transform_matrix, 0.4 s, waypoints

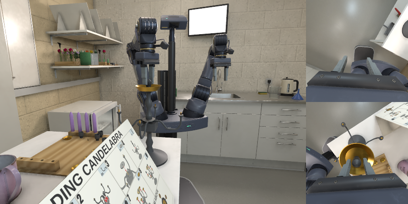R 507 -280 1260, 0 0 -100, 69 -73 0, 38. L 304 197 1244, 12 0 -99, 0 -100 0, 60. Base. Camera 1269 -424 1330, -96 21 -20, 21 98 -1
right matrix: 0.728 0.686 -0.003 0.507 0.686 -0.728 0.000 -0.280 -0.002 -0.002 -1.000 1.260; gripper: 0.038
left matrix: 0.993 0.002 0.115 0.304 0.002 -1.000 -0.002 0.197 0.115 0.002 -0.993 1.244; gripper: 0.060
base: 0.000 0.000 0.000

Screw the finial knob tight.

right matrix: -0.079 0.997 0.002 0.507 0.997 0.079 0.004 -0.280 0.004 0.002 -1.000 1.260
left matrix: 0.993 0.002 0.116 0.304 0.002 -1.000 -0.002 0.197 0.116 0.002 -0.993 1.244
